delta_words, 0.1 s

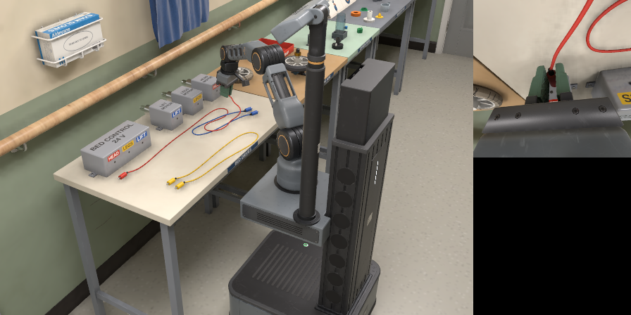R -70 1003 2083, -14 99 9, -52 0 -85, 15. Base. Camera 1052, -1 54 84, 100 2 0

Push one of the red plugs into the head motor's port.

R left 1 away 5 tipaway 0 close 14 B500500500
